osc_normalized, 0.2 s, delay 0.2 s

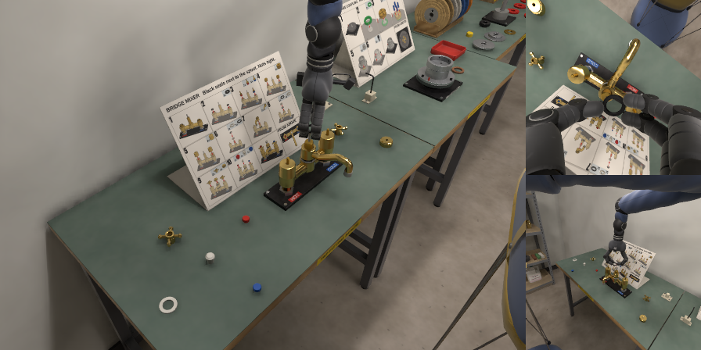R 605 -311 197, 0 1 -100, -23 97 1, 27, tips 0 -26 158, 15 24 160, -15 23 160. Camera 313 507 844, 34 -64 -69, -88 -47 0

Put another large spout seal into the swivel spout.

[0.008, -0.007, -0.109, 0.000, 0.000, 0.000, 0.85, 0.000, 0.000, 0.000, 0.000, 0.000, 0.000, 0.000, 0.000, 0.000]
